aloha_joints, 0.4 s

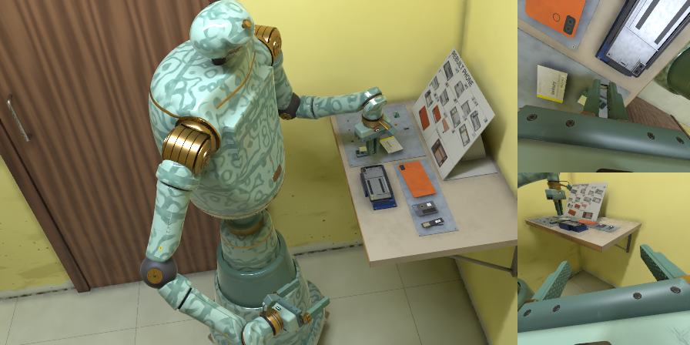R joints -14 38 -8 78 -61 77 -158, 323 -269 912, 46 88 -7, 87 -43 24, 110. L joints 0 18 6 108 147 136 -96, 336 349 892, 0 0 -100, -70 -71 0, 12. Torso joints 459. Base. Camera 741 -1170 2285, -36 64 -68, 92 37 -14
[0.003, 0.306, 0.105, 1.891, 2.567, 2.376, -1.670, 0.11, -0.248, 0.668, -0.148, 1.367, -1.070, 1.343, -2.766, 1.00, 0.459, 0.000, 0.000, 0.000]

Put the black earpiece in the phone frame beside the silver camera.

[0.022, 0.255, 0.008, 1.862, 2.558, 2.318, -1.885, 0.10, -0.249, 0.668, -0.148, 1.367, -1.070, 1.342, -2.766, 1.00, 0.460, 0.000, 0.000, 0.000]
